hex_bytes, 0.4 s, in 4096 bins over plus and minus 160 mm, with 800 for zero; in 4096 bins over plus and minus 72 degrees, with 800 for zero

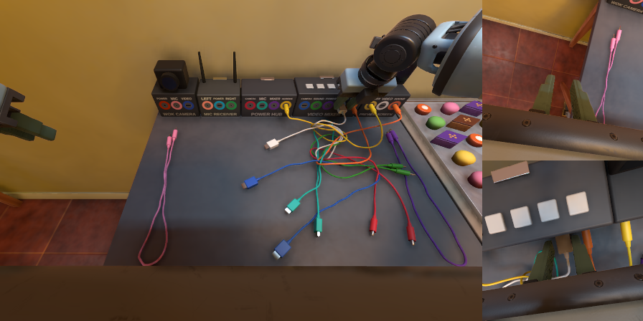R 293 365 447, 0 94 35, 100 0 0, 27. L -348 244 226, 0 94 35, 100 0 1, 25. Base. Head 0 55. Camera 430, 0 82 57, 100 0 0

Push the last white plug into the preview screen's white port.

76D5F76608BD80060BB16800800800800800800C547FC8007FF800800
